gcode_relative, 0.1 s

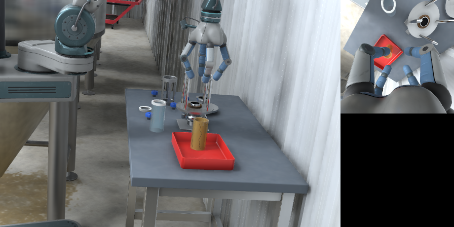R 511 -242 217, 0 0 -100, 96 -26 0, 56, tips 0 -38 157, 38 0 157, 0 37 157, -37 0 157. Camera -151 -1603 577, 36 88 -31, 93 -35 10

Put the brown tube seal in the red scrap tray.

G91 G1 X6.8 Y20.3 Z8.2 A0.0 B0.0 C0.0 S56.6
